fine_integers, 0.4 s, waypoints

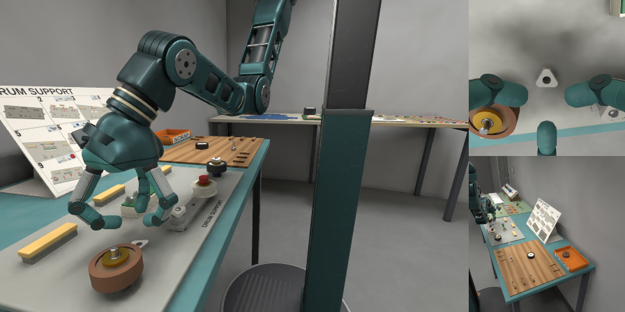R 191 495 48, 0 0 -100, -55 -83 0, 36, tips 0 -27 136, 22 13 137, -22 13 137. Base. Camera -49 719 234, 33 -90 -28, -94 -34 -1
19086,49489,4834,-30042,9070,12,3575,0,-2681,13645,2244,1296,13657,-2235,1290,13679,0,0,0

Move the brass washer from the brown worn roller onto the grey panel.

16710,55035,6644,-30097,9080,-6,3638,0,-2631,13610,2298,1322,13650,-2316,1318,13677,0,0,0
